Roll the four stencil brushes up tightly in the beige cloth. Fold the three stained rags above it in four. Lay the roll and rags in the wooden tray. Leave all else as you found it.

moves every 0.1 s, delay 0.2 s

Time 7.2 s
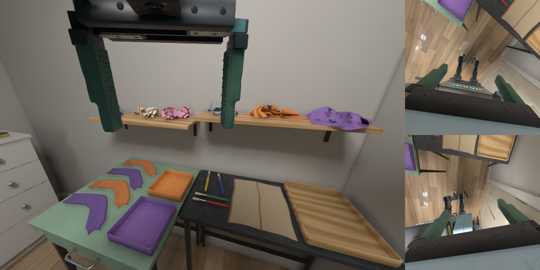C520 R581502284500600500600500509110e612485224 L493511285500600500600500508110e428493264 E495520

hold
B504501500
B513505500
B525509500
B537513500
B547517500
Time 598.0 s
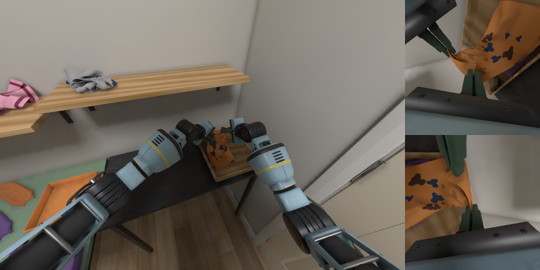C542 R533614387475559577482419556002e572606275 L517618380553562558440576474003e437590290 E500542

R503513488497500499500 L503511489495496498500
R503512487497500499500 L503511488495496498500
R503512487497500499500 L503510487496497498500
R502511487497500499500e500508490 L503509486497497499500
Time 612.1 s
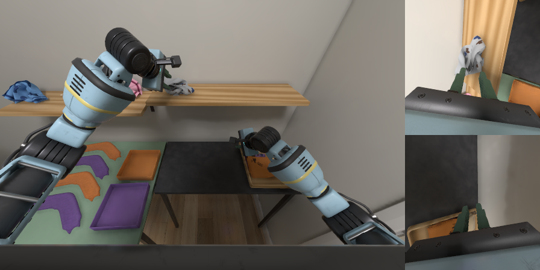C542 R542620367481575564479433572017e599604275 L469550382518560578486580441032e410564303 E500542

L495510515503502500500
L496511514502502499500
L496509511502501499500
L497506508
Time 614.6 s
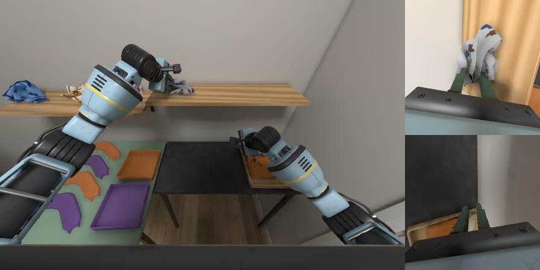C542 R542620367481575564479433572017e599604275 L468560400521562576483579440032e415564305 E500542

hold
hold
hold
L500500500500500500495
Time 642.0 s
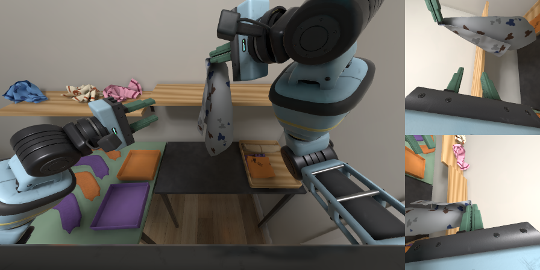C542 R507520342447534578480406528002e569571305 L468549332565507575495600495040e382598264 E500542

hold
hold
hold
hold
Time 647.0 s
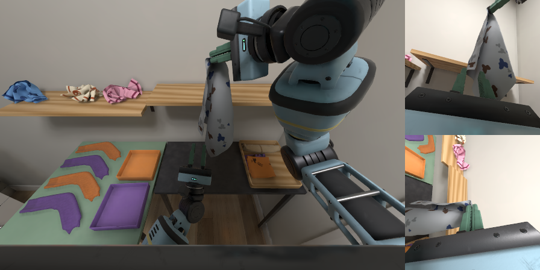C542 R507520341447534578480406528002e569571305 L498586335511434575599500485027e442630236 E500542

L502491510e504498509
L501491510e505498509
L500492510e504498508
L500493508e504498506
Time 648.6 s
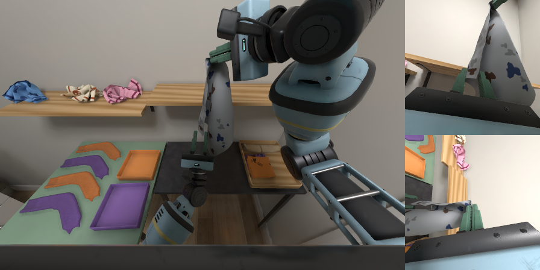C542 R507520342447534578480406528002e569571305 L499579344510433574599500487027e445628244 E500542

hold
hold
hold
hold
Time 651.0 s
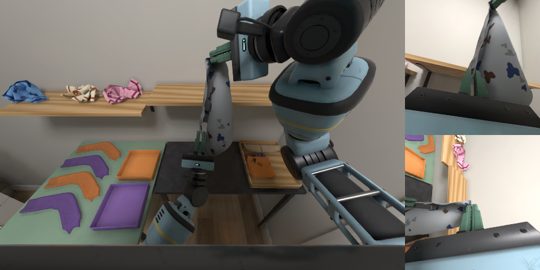C542 R507520342447534578480406528002e569570305 L500579344509433574599500487008e446628244 E500542

L500500500500500500497
hold
hold
L500500500500500500505
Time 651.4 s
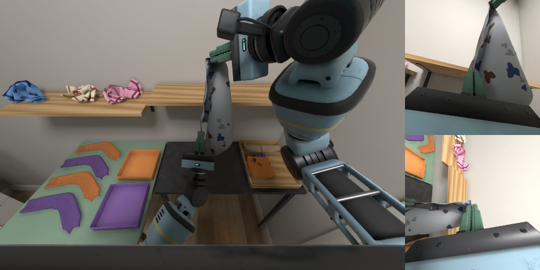C542 R507520342447534578480406528002e569570305 L500579344509433574599500487002e446628244 E500542

hold
hold
hold
R502505501 L497501500499500503500
R504510502500499500500 L493502501498500507500
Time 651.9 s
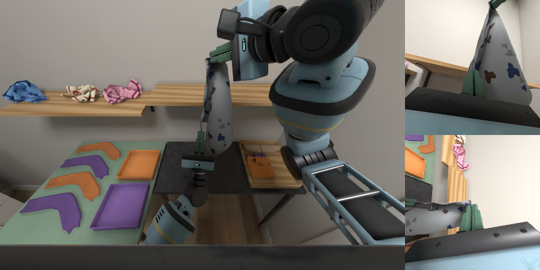C542 R507520342447534578480406528002e569570305 L500579344509433574599500487002e446628244 E500542

R507517503500498500500 L489503502496500512500
R509521504500498500500 L486503503496499514500
R509523504500498500500 L485505502496499515500
R509523505500498500500 L485505502495500516500
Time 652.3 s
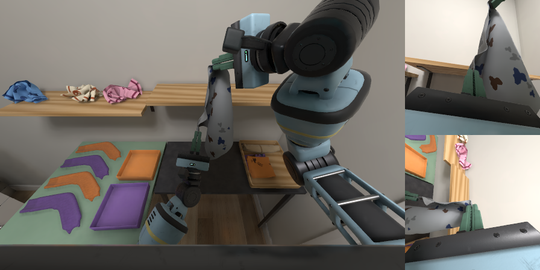C542 R509526343446534577480406527002e573577303 L495581345519439577598515488002e440629241 E500542

R509523505500497500500 L485505503495500516500
R510523504e511523486 L485505503495499516500
R510523504500498500500e509522486 L485506503495499515500
R509523504500498500500 L485505502496500515500
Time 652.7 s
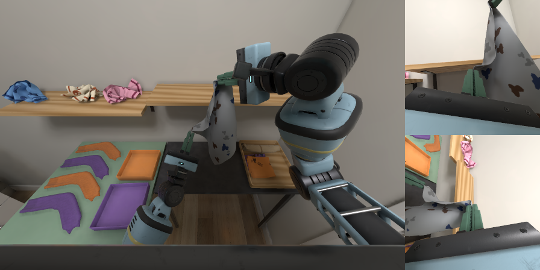C542 R513535345443534575479406527002e578585299 L490582346531449581593535487002e435630238 E500542

R508523504500498500500 L486505502496500516500
R507522503500498500500 L487505502497501516500
R506523501500498499500 L489506501499502516500
R505524500 L490505501500503516500
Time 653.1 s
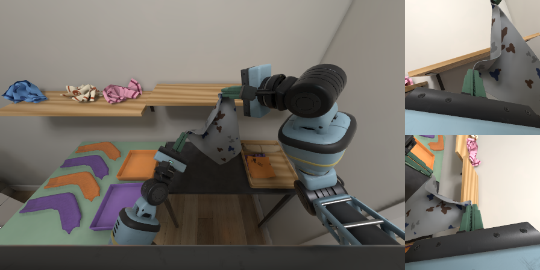C542 R517545346441534573479406526002e582594292 L483585347541463583582555484002e432630234 E500542

R504523500499499500500 L491505500499503516500e475495506
R505523500499498500500 L492506500499503516500e477494506
R505523500 L492506500500503516500
R505523500500499499500e506515482 L491505500500503516500
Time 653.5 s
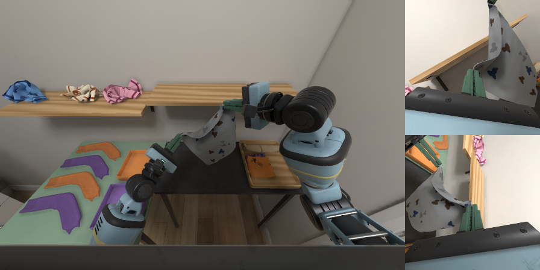C542 R519555346439535571477406526002e587601285 L479587347552475582566573480002e421628236 E500542

R505523500500498499500e505514482 L491506500500503516500
R505521500e506512484 L491506500500503515500
R503514500 L495504500499502509500
R501505500 L499501500499501503500
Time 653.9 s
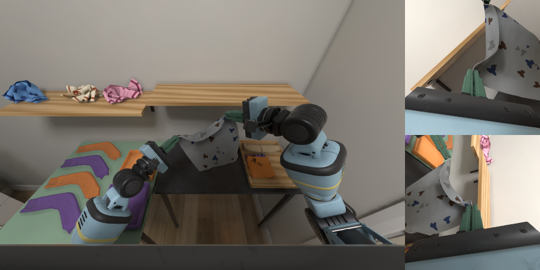C542 R521565346438535570476406526002e589607277 L476590347560488579546586478002e409625240 E500542

hold
hold
hold
hold
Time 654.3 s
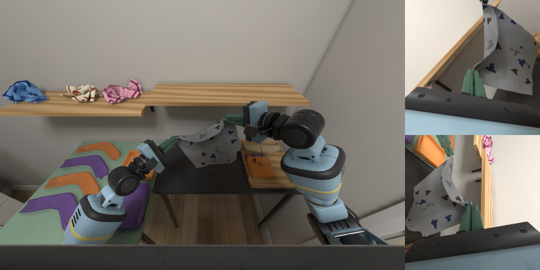C542 R521567346437535570476406526002e590609275 L475590347562492578541588477002e405623242 E500542

hold
R502509500500499500500 L496503500500501507500
R504520500 L492505500500503514500
R505525498500499500500 L492506499500504516500
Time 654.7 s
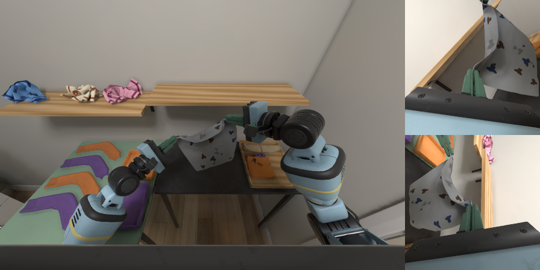C542 R521568346437535570476406526002e590609275 L475591347562493578540589476002e405623242 E500542

R504525497 L493507497499504516500
R504526496499499499500 L495508495499505516500
R504528495e504510478 L496508495499505516500
R504529494e503511476 L496508495499505516500
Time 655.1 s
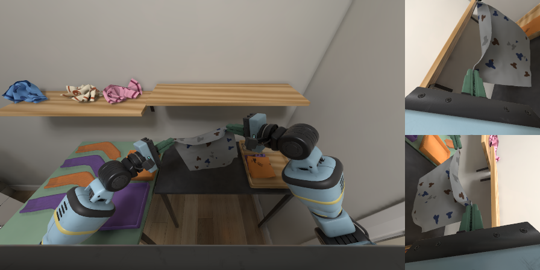C542 R523579345436535569475407526002e594613267 L472593346566509575516595475002e394616245 E500542

R504528494500499500500e505510477 L496508494499505515500
R504528494500499499500e506508479 L496509494499505515500
R504527495e505506480 L496508495499505515500
R503521496e504504484 L496506496499504512500
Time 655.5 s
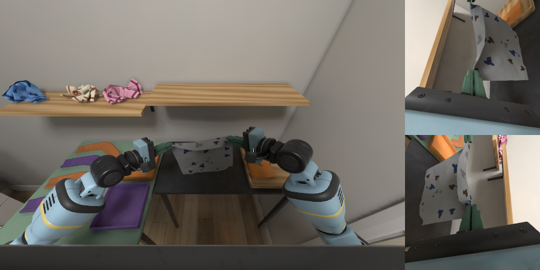C542 R525591343436537567474407526002e596617257 L470597343567525569491596473002e385608249 E500542

R502516497499500500500e503502488 L497504497500503509500
R501509498e501501494 L498502499500502505500
L500500500
hold
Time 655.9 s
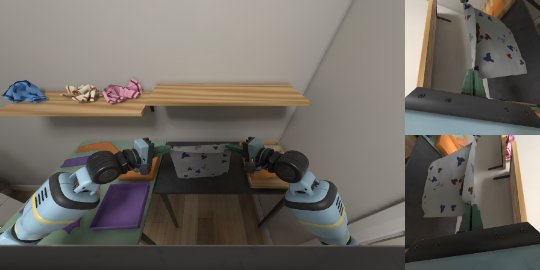C542 R526599341436537567474407527002e598619250 L469599342566537566474593474002e381603253 E500542

L500500500
hold
hold
hold
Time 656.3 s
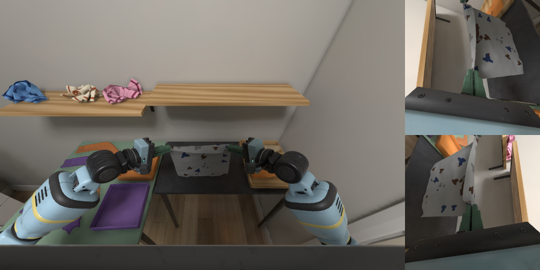C542 R526600341436537567474407527002e598619249 L469600342566537565474593474002e380602253 E500542

hold
hold
hold
hold
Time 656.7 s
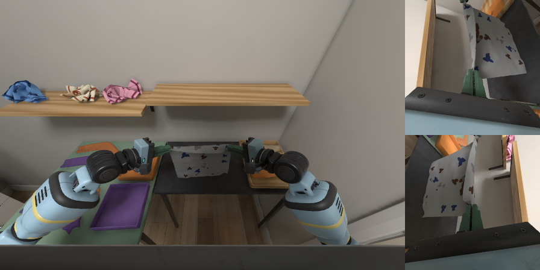C542 R526599341436537567474407527002e598619249 L469600342566537565474593474002e380602253 E500542

hold
hold
R500502495 L500501494
R499504488500501499500 L500502488500499501500
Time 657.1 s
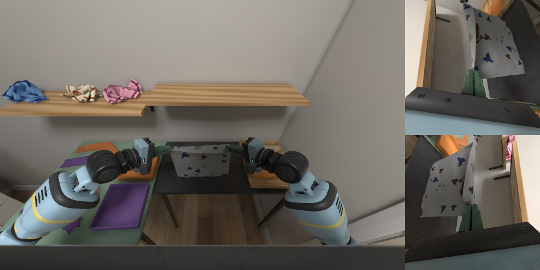C542 R526599341436537567474407527002e598619249 L469600342566537565474593474002e380602253 E500542

R499506480 L500503481499498501500
R499508475499501499500 L499504475499498501500e498505481
R499510474499502499500 L499505473499498501500e498505478
R498510474499502499500 L500505474499498501500e497504479
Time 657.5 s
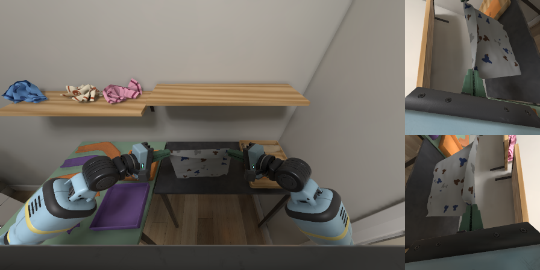C542 R526601335437538568474407527002e598620245 L468601336565538566474592473002e380603250 E500542

R498511476499502499500 L500507477e498503480
R499515479498502499500 L499511480499499501500
R499519485498501499500 L500516485499498502500
R500523490498500498500e500501481 L500521490498498502500
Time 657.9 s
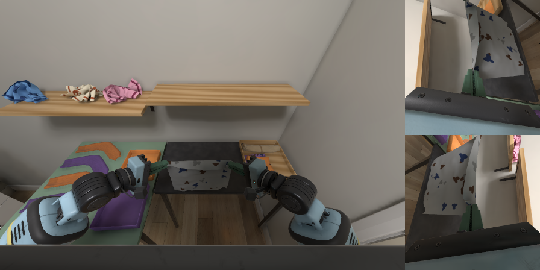C542 R525606324440540569473408530002e598623233 L468604325562540567473592471002e378605240 E500542

R500526496e499501485 L500524495498498501500
R500526500499500498500e499500490 L500525500498498501500
R501523507498500498500e499500499 L500523507498499502500
R501520513497500498500 L500521514498499502500
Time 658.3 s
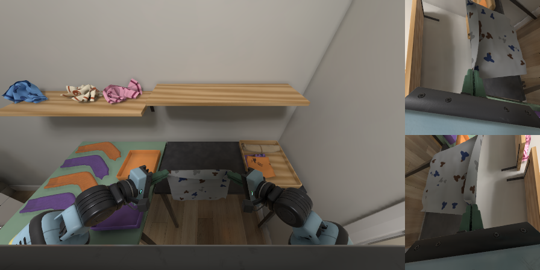C542 R525616321441543568472410532002e598623225 L468613321559543568472590467002e380607233 E500542

R500518518497500498500 L500519519498499502500
R500516521498500498500 L500517522497500502500
R501515522498500498500 L499515523497500502500
R501515522497500498500 L499515523498500503500
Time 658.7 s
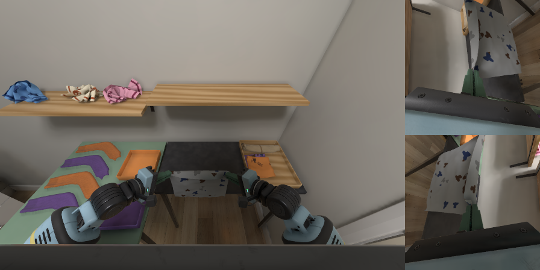C542 R525625327442547567469412535002e597623227 L468622328557546568470589465002e383610235 E500542

R500515522497500498500 L499516523498500503500
R500515523498500497500e492501519 L499516523497500502500
R500515522498501497500e490502517 L500516522497499502500
R501516521497501498500e492501516 L499517522497499502500
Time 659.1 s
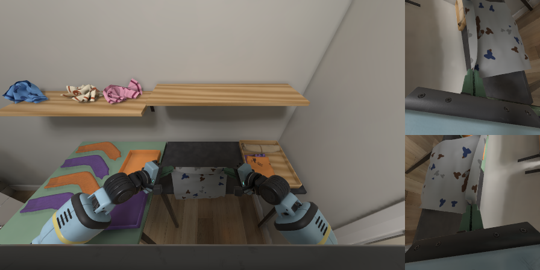C542 R525632337443551565466414538002e596623236 L468629338556551566467586461002e385610244 E500542

R501516520497501498500 L499518521497499502500
R501517520498501498500 L499518521498499503500
R501517520498502497500 L500519521498499503500
R501517520497502497500 L499519521497499502500
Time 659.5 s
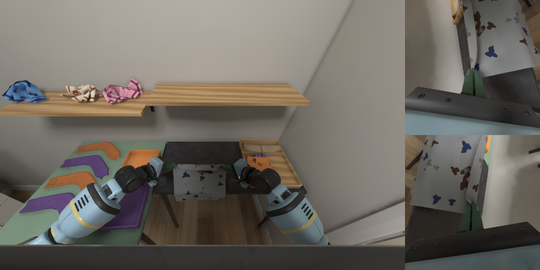C542 R525639346446555563464417542002e592623244 L468636347553555564465583457002e389611251 E500542

R500517520497501498500 L499518521497498502500e515503514
R501516521497501498500 L499517521497498502500
R501513522498501498500 L500515522498498502500
R500511523498501498500 L500512524498498502500
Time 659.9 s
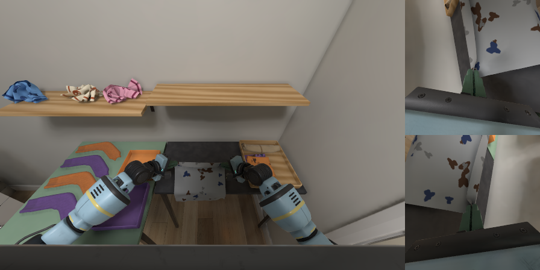C542 R525646355449560562462420546002e589622251 L468645357550560562463580453002e395612258 E500542

R501509524498501498500 L499510526498498502500
R501506524 L499508525498498502500
R501504521499500499500e490494518 L499506521
R501503515499500499500 L499504515499498501500
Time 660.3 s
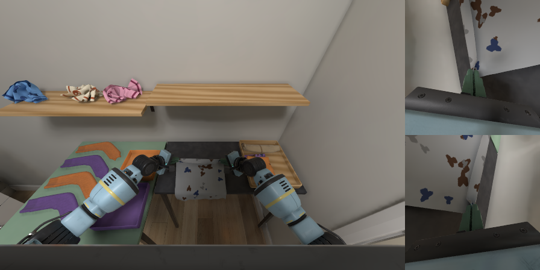C542 R525651365451563560460422548002e585620260 L468650368547563562462578450002e402611266 E500542

R500501507 L499502507
R500500502 L499500502
hold
hold
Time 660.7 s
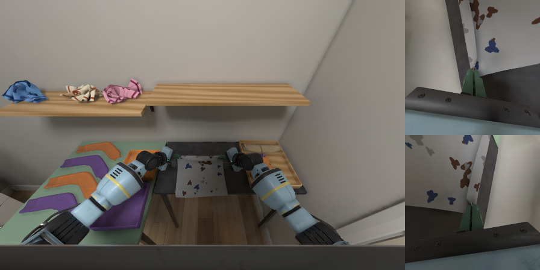C542 R525652371451564560459423549002e582618266 L468651373546564562462577448002e406610271 E500542

L500500500
R501500500
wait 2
R501498497 L500498496
R501495493 L500495492
R501492488 L500493487
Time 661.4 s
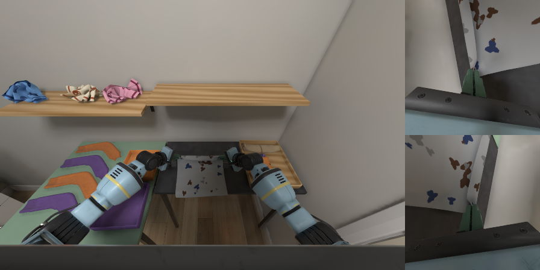C542 R525652371451564560459423549002e582618266 L468651373545564562462577448002e406610271 E500542

R501492484 L501492483
R501494483 L502494481
R501496483499500499500 L501497481
R501500482 L501501481499500501500
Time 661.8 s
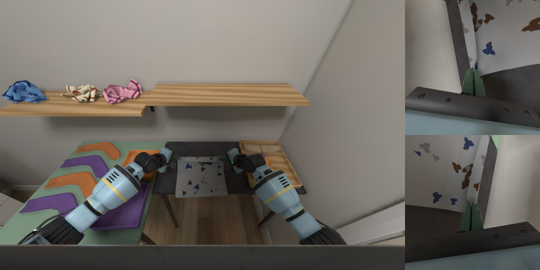C542 R526649366452564560459423549002e584619262 L469649368545564562462577448002e403611268 E500542

R501504481499500499500 L501504480
R501506481 L501505480499500501500
R501507481499500499500 L502506479e498506484
R501508481498500499500 L502507480499500501500e499506485
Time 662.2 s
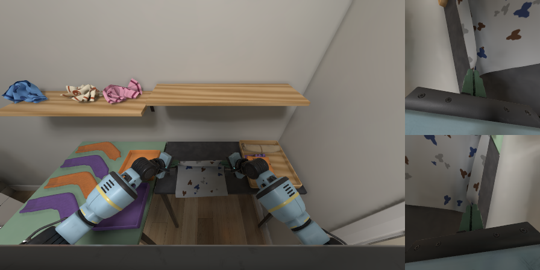C542 R526649358452565559458424550002e587621256 L469648359545565562462576448002e400613262 E500542

R501509482 L502509481498500501500e498505487
R501512483499500499500 L501511482e498504488
R501513484499500499500 L501511484e498504488
R501514485499500499500 L501511485499500501500e499504489
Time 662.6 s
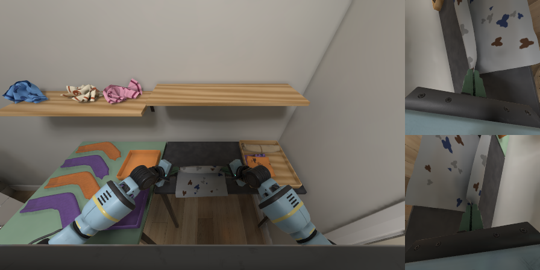C542 R527652350453567558458425551002e589623250 L469652350544567560461575446002e398615256 E500542

R501517485499500499500 L501514485e500504489
R501516486499500499500 L501513486499500501500e500504489
R501516486499500499500 L501513486499500501500e500503490
R501514488499500499500 L501511488e500503492
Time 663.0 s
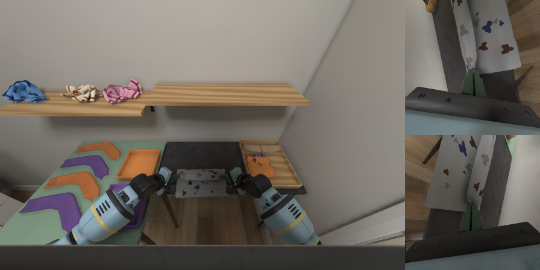C542 R527659342454568557457427552002e590624242 L470657343543568559460573445002e398617249 E500542

R501509492 L500506493499500500500e501502494
L500505496
R500501499 L500501499
hold
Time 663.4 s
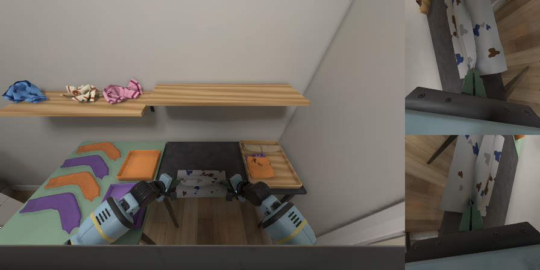C542 R528664338455569557456428553002e590625239 L470661338543569558459572444002e398618246 E500542

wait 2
R500501500
hold
R500502500
R500503500
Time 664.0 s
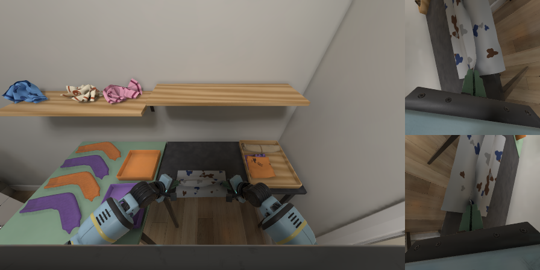C542 R528665338455569557456428553002e590625239 L470662338543569558459572444002e398618246 E500542

R500503500
R500503500
R500503500
R501503500
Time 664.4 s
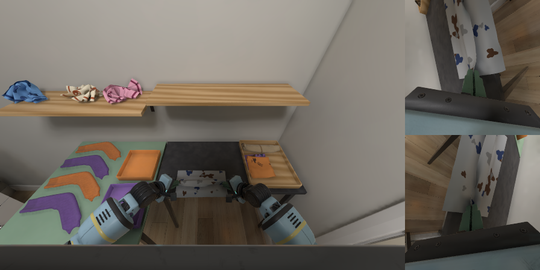C542 R527666338455569556456428553002e590625239 L470662338543569558459572444002e398618246 E500542

R501503500
R501504500
R500500500
hold
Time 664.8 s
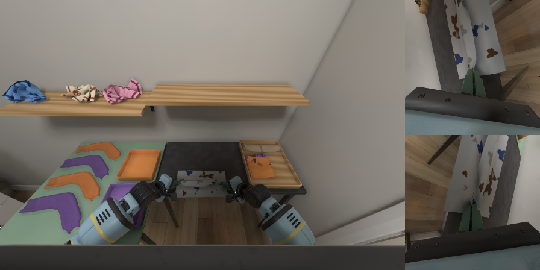C542 R527667338454569557456427553002e590625239 L470662338543569558459572444002e398618246 E500542

hold
hold
hold
hold
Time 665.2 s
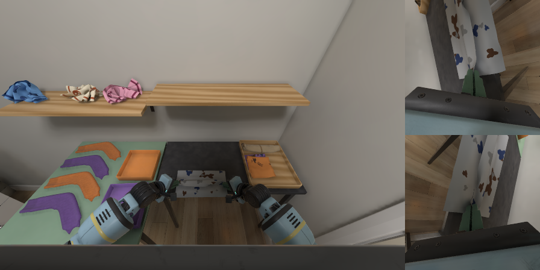C542 R527667338455569556456428553002e590625239 L470662338543569558459572444002e398618246 E500542

R501500500 L500500500
R501500498 L500500498
R501500495 L501501495
R500498493 L500502492
R500496491 L500504490501500500500
R499495490500499501500 L500504490501500499500
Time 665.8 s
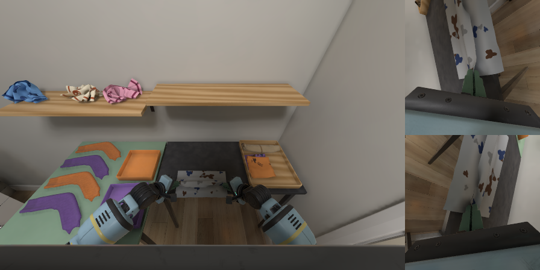C542 R528667336455569557456428553002e590625238 L471662337543569558460572444002e398618245 E500542

R499495490 L501504490
R500497490 L501503490
R500499490 L501502489501500500500
R500500489 L501502489
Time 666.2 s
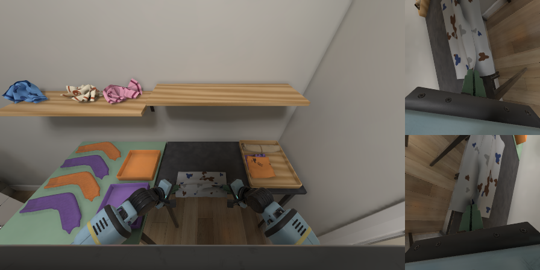C542 R528665331454569556456427553002e593625234 L471664332544568559460573445002e397619241 E500542

R500501489 L501502490
R500501492 L500502491
R500501494 L500502494
L500501497
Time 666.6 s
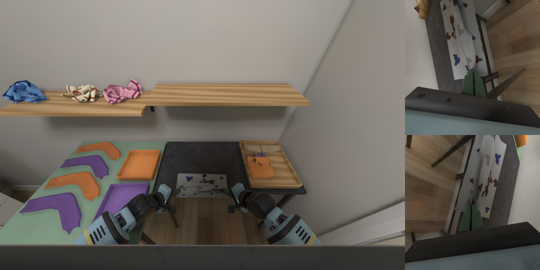C542 R528665327454568556456427553002e594625230 L471664328544568560460574445002e396619237 E500542

R500500499
hold
hold
hold
R500500500500500500516 L500500500500500500516
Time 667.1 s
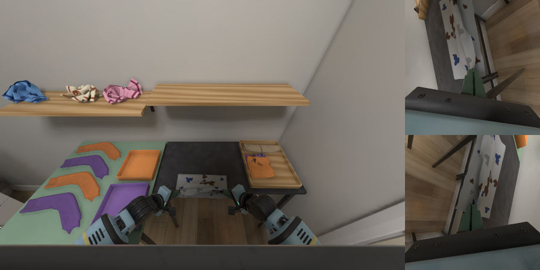C542 R528665326454568556456427553002e594625230 L471665327544568560460574445002e396619236 E500542

hold
hold
hold
hold
hold
